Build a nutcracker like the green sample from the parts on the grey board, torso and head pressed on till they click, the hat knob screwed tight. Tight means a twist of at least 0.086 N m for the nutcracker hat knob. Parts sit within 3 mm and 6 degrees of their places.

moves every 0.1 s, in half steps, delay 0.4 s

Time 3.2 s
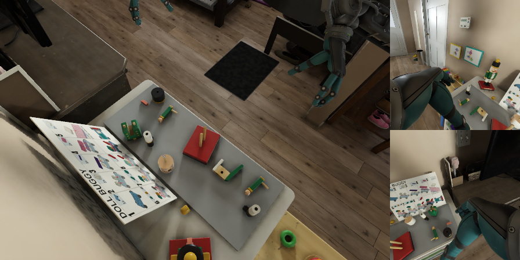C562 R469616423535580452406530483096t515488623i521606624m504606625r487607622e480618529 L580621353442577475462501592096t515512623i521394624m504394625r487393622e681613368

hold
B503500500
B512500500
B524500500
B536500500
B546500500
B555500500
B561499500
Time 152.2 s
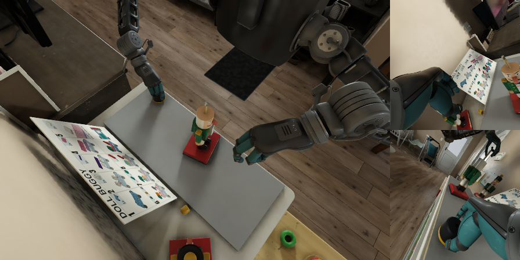C562 R465691401511598485558482421033t515513624i515580625m506544568r490540561e439620510 L534617300472595486595529511027t515474624i524432626m506432625r490460566e647624320

R512458486500508500500
R516448481500508500500e495484493
R523434474500510503500m500501499r500501499
R529422465497512507500
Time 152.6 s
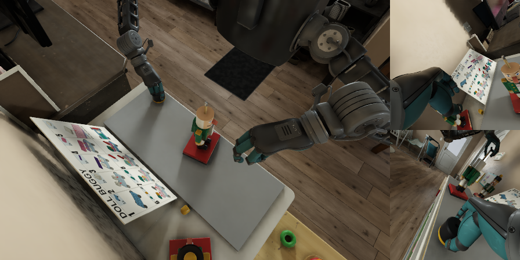C562 R465689400511598485557482420033t515513624i515580625m506544565r490541557e439620510 L534617300472595486595529511027t515474624i524432626m506432625r490460566e647624320

R536414460494512509500
R539408458491514511500
R542406456489514512500
R543408453490512510500
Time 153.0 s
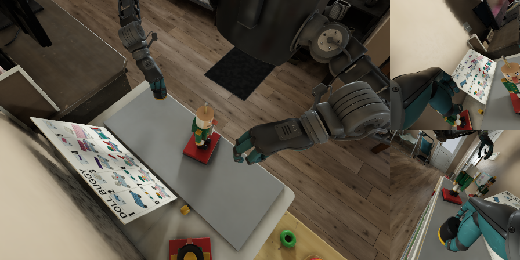C562 R469677395508598484552482416034t515513624i515580625m506544563r490542556e439617509 L534617300472595486595529511027t515474624i524432626m506432625r490460566e647624320

R542410451489512505500
R543410450488512504500e481466430
R543412450491512501500e480462426
R545414449492510499500e486460420
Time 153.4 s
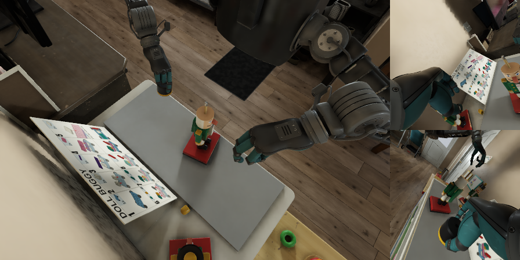C562 R477657386498598478545481413034t515513624i515580625m506545563r490543556e435614503 L534618300472595486595529511027t515474624i524432626m506432625r490460566e647624320

R545414446494510495500e489462418
R545416446497508492500e497460412
R546418444500508490500e505456406
R548420440502510489500e512448406
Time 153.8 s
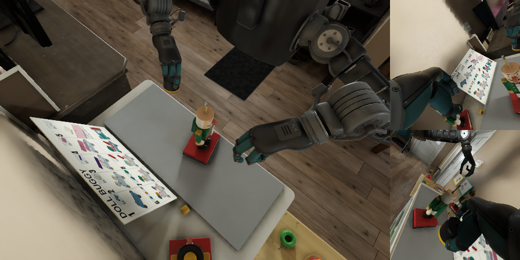C562 R486638375494596472538476410034t515513624i515580625m506545563r490543556e431608488 L534617300472595486595529511027t515474624i524432626m506432625r490460566e647624320

R552426435508512487500
R554434433514512488500
R550454438515512490500
R543474446513514494500
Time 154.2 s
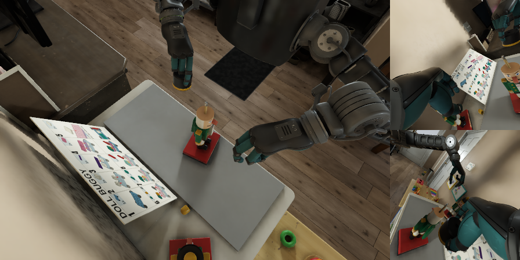C562 R496621363497596471530473409034t515513624i515580625m506545563r490543556e430599469 L534618300472595486595529511027t515474624i524432626m506432625r490460566e647624320

R532500458508514497500
R524520471503512500500e522482465
R513528484500508500500
R507524493499506498500
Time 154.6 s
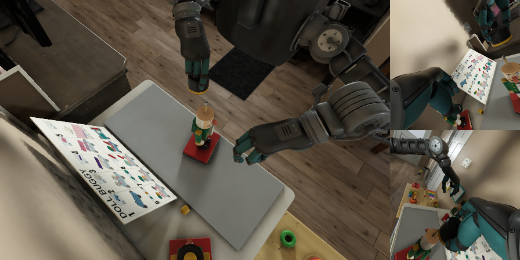C562 R506609350503598481519480404034t515513624i515580625m506545563r490543556e436588448 L534617300472595486595529511027t515474624i524432626m506432625r490460566e647624320

R503516498
hold
hold
hold
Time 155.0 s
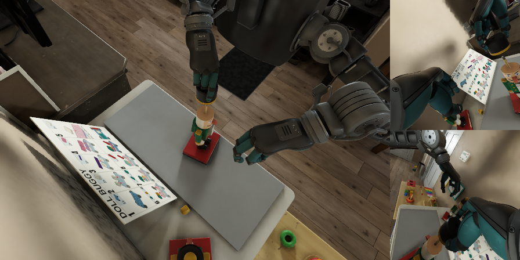C562 R511613344502599483512483402034t515513624i515580625m506545563r490543556e441584439 L534617300472595486595529511027t515474624i524432626m506432625r490460566e647624320

hold
R499502498
R499506498
R499510498501502502500
R500510497503502500500
R500510497
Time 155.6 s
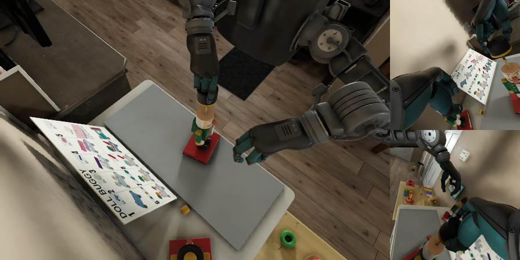C562 R511614344502598483511483402034t515513624i515580625m506545563r490543556e441585438 L534617300472595486595529511027t515474624i524432626m506432625r490460566e647624320

R499510498
R500508500
R500508500
R500508500
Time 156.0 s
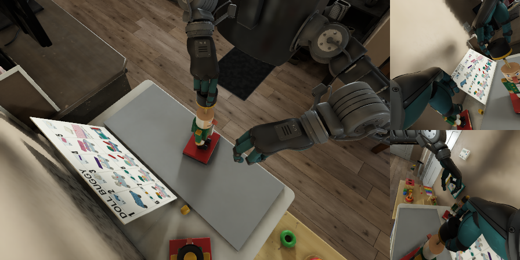C562 R511616344502599484510484402034t515513624i515580625m506545563r490543556e441585437 L534617300472595486595529511027t515474624i524432626m506432625r490460566e647624320

R500510500
R500508500
hold
hold
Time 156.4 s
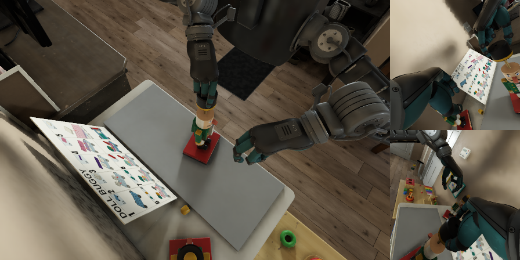C562 R511618344502599484510484402034t515513624i515580625m506545563r490543556e441586437 L534617300472595486595529511027t515474624i524432626m506432625r490460566e647624320

hold
R500510500
R500522500
R500532500
R500536500
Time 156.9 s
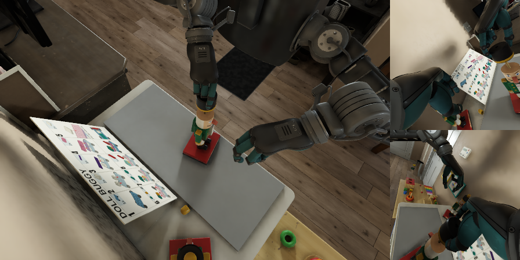C562 R511619344502599484510484402034t515513624i515580625m506545563r490543556e441587437 L534617300472595486595529511027t515474624i524432626m506432625r490460566e647624320

R500532500
R500526500e497504502
R500520500
R500516500
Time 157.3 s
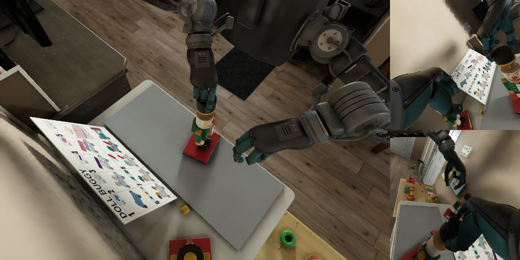C562 R511624344502599484510484402034t515513624i515580625m506545563r490543556e440589437 L534617300472595486595529511027t515474624i524432626m506432625r490460566e647624320

R500514500
R500510500
hold
hold
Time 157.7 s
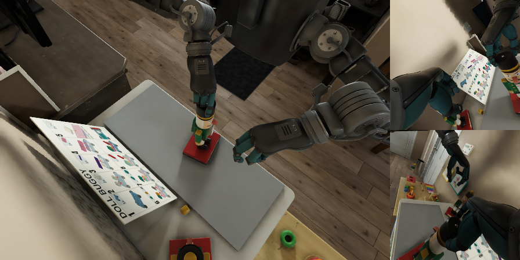C562 R511630344502599484510484402034t515513624i515580625m506545563r490543556e439591437 L534617300472595486595529511027t515474624i524432626m506432625r490460566e647624320

R500500500
hold
Rt502517498i502483498
Rt500506500i500494500
Rt500499500i500501500
Rt500497500i500503500
Rt500495500i500505500
Rt500493500i500507500m500499505r500498504
Rt500495500i500505500m500498507r500499505
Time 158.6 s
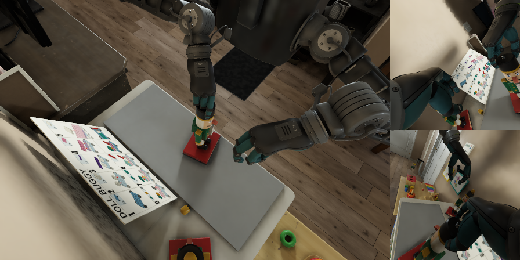C562 R511632344502599484510484402037t514511624i515581625m506545563r490543556e439592437 L534617300472595486595529511027t515474624i524432626m506432625r490460566e647624320

Rt501498500m500499507r500499505
Rm500500506r500499506
Rt500501500r500499505
hold
Rm500500501
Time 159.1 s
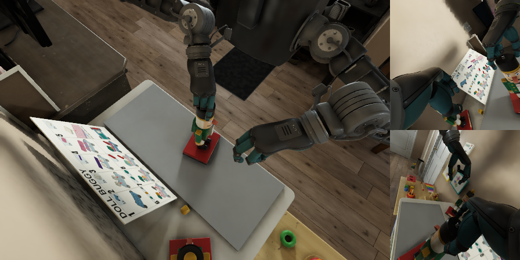C562 R511632344502599484510484402045t514505624i515588625m506543569r490541560e439592437 L534617300472595486595529511027t515474624i524432626m506432625r490460566e647624320

Rr500500501
hold
Lt500504501i499495501m500503498
Lt500515502i498482502m499516487
Lt500528501i495471501m499523469
Lt500531498i493471497m500518459
Lt501522496i494481495m501507467
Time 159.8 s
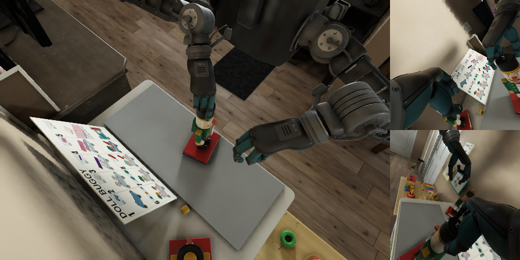C562 R511632344502599484510484402045t515506624i515588625m506543574r490540566e439592437 L534617300472595486595529511027t515474624i524432626m506432625r490460566e647624320

Lt500511497m501502485
Lm500501494
Lm500500497
hold
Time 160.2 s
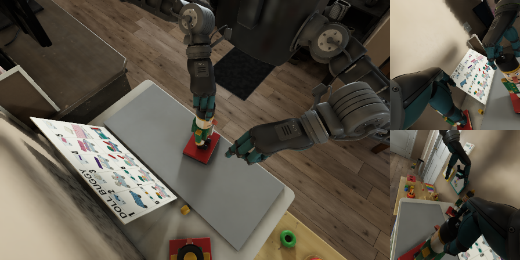C562 R511632344502599484510484402045t515506624i515588625m506543574r490540566e439592437 L534617300472595486595529511057t515501626i519402627m505456593r490460566e647624320

hold
hold
hold
hold
hold
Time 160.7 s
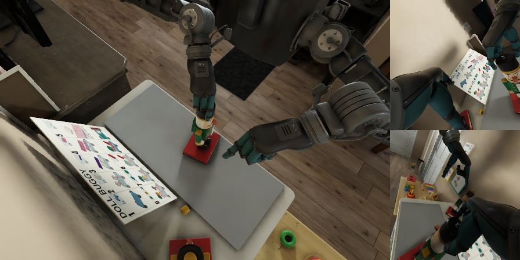C562 R511632344502599484510484402045t515506624i515588625m506543574r490540566e439592437 L534617300472595486595529511069t515512623i516398625m506457575r490460566e647624320

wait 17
R496490501498492501500 L496510498497508500500t500483501i499511500
R491480501498484504500 L489522495495516496500
R484474501496478508500 L480536492492522496500t500486501i500511500
R478472500496474508500 L470546489489524495500t500488500i500510500
R473472499493470507500 L463562485484526491500t500486500i500512500
R466474500492466510500 L456574482480528489500t500488500i500511500
R460476501491466511500 L450584481479528488500t500501500i500503500
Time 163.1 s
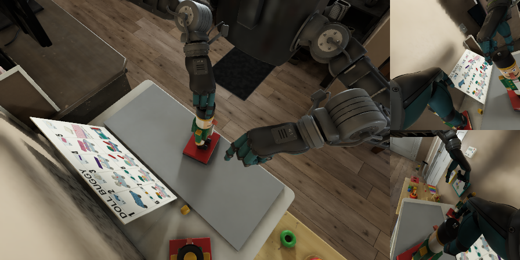C562 R510629344501599483518483403045t515506624i515588625m506543574r490540566e438592438 L533621299473595486596528503049t515497624i515409625m506457575r490460566e646625320

R457480501492466510500 L448588478480528489500t501490499i501511499m500500498r500500499
R453486499494466512500 L447590476483530493500t500498500i500505500m500499500r500500501
R452488497495466513500 L447590476488530494500t500497500r500500501
R449490497496466515500e494514512 L447592476494530495500t501489498i501512498m500500499r500500499
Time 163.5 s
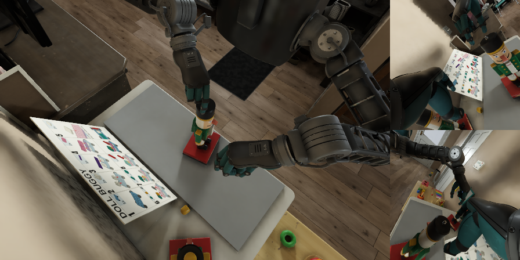C562 R503623344499598478541480411045t515506624i515588625m506543574r490540566e436594443 L524635296475595480596521481029t515483625i515422626m506457575r490460566e637633317

R447494498498466514500 L450592477497532495500t500499500i499500500m500500501r500500499
R449494497498464514500 L451592475499534496500t500502500i500497500m500500501
R452498497499464516500 L454590476501534494500i499493501m500500501r500500501
R456498496499466516500 L460582481501532494500
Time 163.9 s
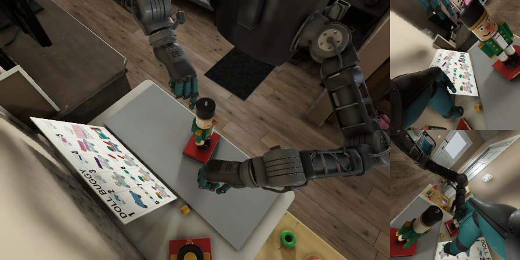C562 R493620343497596473563481425045t515506624i515588625m506543574r490540566e433598448 L513654291476594476590512459023t515480624i515427625m506456574r490460567e626642316

R459500497499466513500 L468570486499528496500
R464500498500466514500 L478554489498522497500
R470500499499466516500 L484542491495518496500
R477500499498470514500e505496487 L491530494495514496500
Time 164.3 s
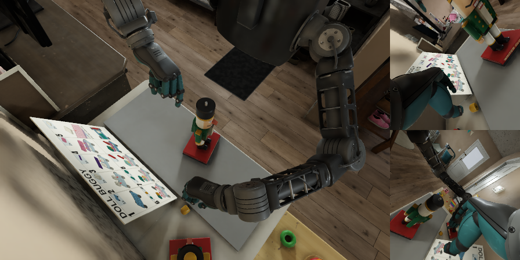C562 R483619343494595470582488444045t515506624i515588625m506543574r490540566e433602448 L503674286474595482578510438022t515479624i515427625m506456575r490460566e611649316

R484502499498476511500 L493522497496512498500
R490498500500482510500
R494500499500486507500 L500504500
hold
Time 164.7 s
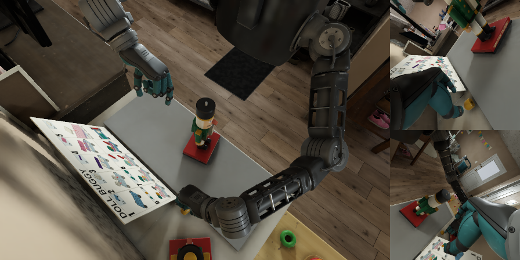C562 R475619342492594467594496467045t515506624i515588625m506543574r490540566e434604444 L498685284474595485567506426023t515479624i515427626m506456575r490460566e600651316

hold
R498500501
hold
hold
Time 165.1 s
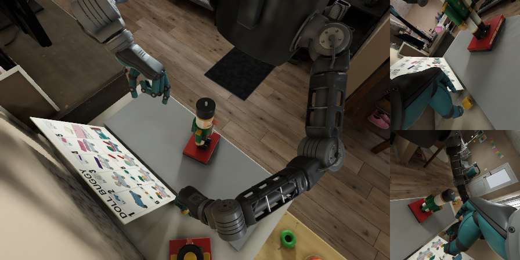C562 R473619342491593465598502479045t515506624i515588625m506543574r490540566e435603442 L498687284474595485564505423023t515479624i515427626m506456575r490460566e597651317

hold
R500500500500498500500 L499514498
L495526496
L493534497
L495534496
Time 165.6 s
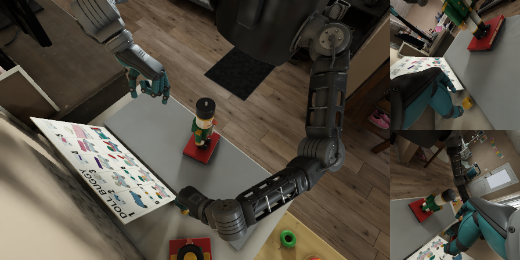C562 R473619342491593466598502479045t515506624i515588625m506543574r490540566e435603441 L498687284474595485564505423023t515479624i515427626m506456575r490460566e597651317

L498532497
L496526498
L496520498498500501500
L497514500
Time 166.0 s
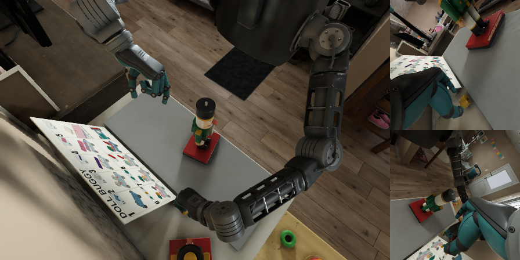C562 R473619342491593465598502480045t515506624i515588625m506543574r490540566e435603441 L497692283474595485564505423023t515479624i515427626m506456575r490460566e596653317

L500508500
hold
hold
Lt500495500i500506500
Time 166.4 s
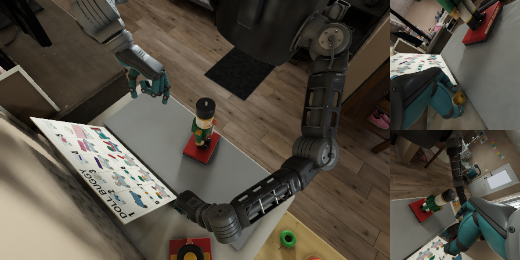C562 R473619342491593465598502480045t515506624i515588625m506543574r490540566e435603441 L496698283474595485564505423023t515479624i515427626m506456575r490460566e595654318

hold
Lt500495500i500506500
Lt500496500i500506500
Lt500497500i500506500
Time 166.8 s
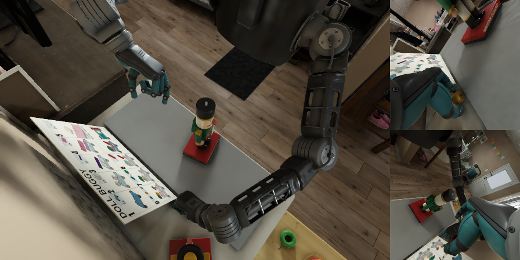C562 R473619342491593465598502480045t515506624i515588625m506543574r490540566e435603441 L496699282474595484564505423023t515479624i515427626m506456575r490460566e595655319

Lt500497500i501506499
Lt500499500i500503499
Lt500495499i501507498m500500499r500500499
Lt501490497i501510497m500500497r500500497
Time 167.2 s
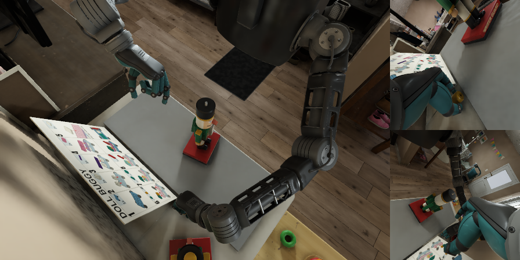C562 R473619342491593465598502480045t515506624i515588625m506543574r490540566e435603441 L496699283474595484564505423013t515473624i515434626m506457574r490460566e595655319

Lt501488497i502511497
Lt501488497i502511497m500500497r500500497
Lm500500497r500500497
Li501511497m500500497r500500497
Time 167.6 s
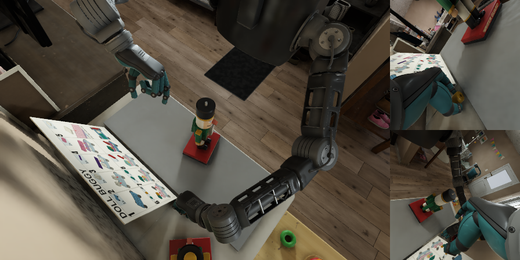C562 R473619342491593465598502480045t515506624i515588625m506543574r490540566e435603441 L496699283474595484564505423011t515473624i515437625m506457574r490460566e595655319

Lm500500497r500500497
hold
L500498500m500500497r500499497
L502492503501502504500
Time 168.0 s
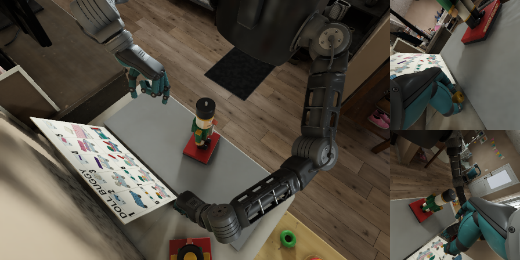C562 R473619342491593465598502480045t515506624i515588625m506543574r490540566e435603441 L496699283474595484564505423011t515473624i516437625m506456570r490460562e595655319

L505484507503506508500m500500497r500499498
L510476510502510510500
L509468513503512515500m500499498r500499499
L510456522504516519500
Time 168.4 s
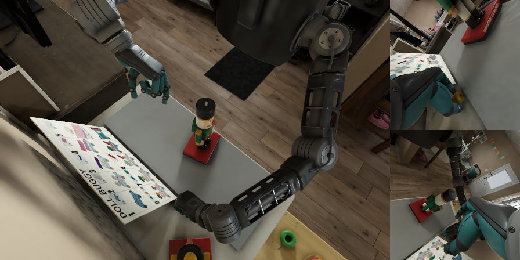C562 R473619342491593465598502480045t515506624i515588625m506543574r490540566e435603441 L496698283473595484564505423011t515473624i515438625m506456566r490459558e595655319

L513446530506520523500e530500498
L517432535504522527500
L517422539503522529500
L519416545505522531500
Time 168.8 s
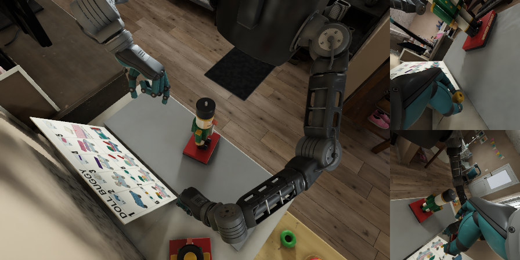C562 R473619342491593465598502480045t515506624i515588625m506543574r490540566e435603441 L498692285463592489557513419011t515473624i515438625m506456564r490458556e598655319

L519414548503520532500
L517412549500520532500
L517412552500520532500
L518412553500520532500e522504507
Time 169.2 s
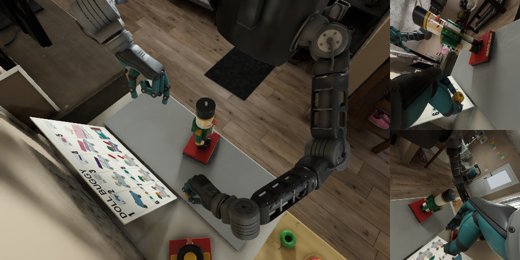C562 R473619342491593465598502480045t515506624i515588625m506543574r490540566e435603441 L500677294444583498539525411011t515473624i515438625m506455563r490458556e605656319

L516412555498518533500e519504506
L516414555497516534500
L516416555497516534500
L516420557498516536500
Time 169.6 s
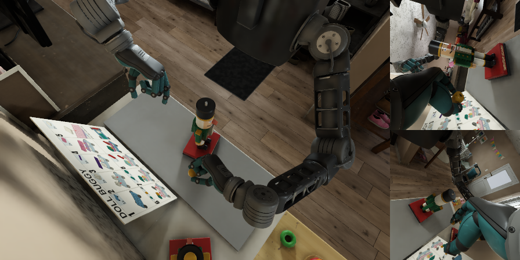C562 R473619342491593465598502480045t515506624i515588625m506543574r490540566e435603441 L503657305427568508520532407011t515473624i515438625m506455563r490458556e611658320

L514424556496514537500
L515432553495512535500
L514438551494510536500e495518513
L512448548494510536500e494522516
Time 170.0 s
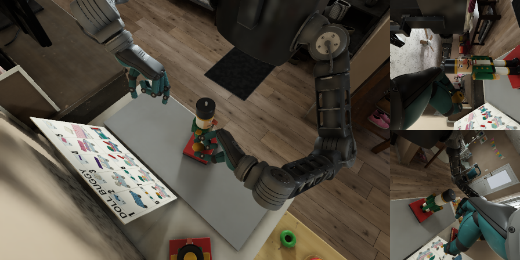C562 R473619342491593465598502480045t515506624i515588625m506543574r490540566e435603441 L506638317414548516500532405011t515473624i515438625m506455563r490458556e614659322

L510456546494510536500e489526520
L509466545495508538500
L509476540495506538500
L507490534494504536500
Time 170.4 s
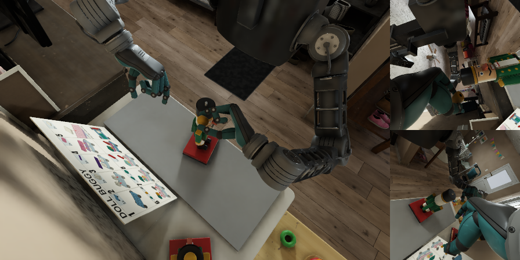C562 R473619342491593465598502480045t515506624i515588625m506543574r490540566e435603441 L509622329406525522485526405011t515473624i515438625m506455563r490458556e614663325

L506502530492502537500
L505512521493502532500
L501516516496502525500
L501518509497500519500
